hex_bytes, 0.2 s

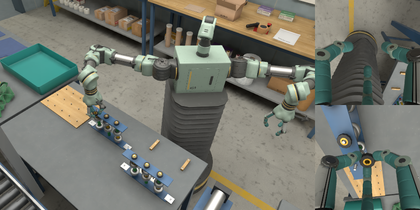R -285 938 871, 0 100 -1, -98 0 -21, 24, tips 0 -20 146, 17 9 146, -18 10 146. L 637 898 775, 0 100 0, 0 0 -100, 60, tips 0 37 146, 33 -19 146, -33 -19 147. Base. Camera 1136, 3 70 71, 100 -5 0

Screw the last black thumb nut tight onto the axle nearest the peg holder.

6947B8740804803664EEF800800800800800800800800800800800800800800800945800800800800800800800800800800800800
